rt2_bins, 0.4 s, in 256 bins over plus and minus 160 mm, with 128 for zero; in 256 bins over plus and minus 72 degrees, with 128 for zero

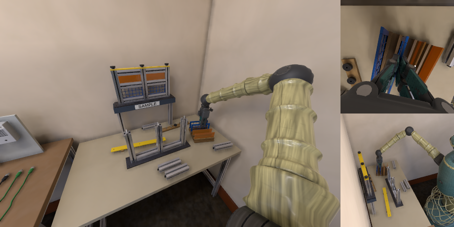R 681 -707 101, -1 0 -100, -92 40 1, 5. Base. Head -31 30. Camera 128 -47 678, 74 -44 -50, -51 -86 0

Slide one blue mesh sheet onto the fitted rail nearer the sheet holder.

0 131 136 163 128 128 128 255 128 128 128 128 128
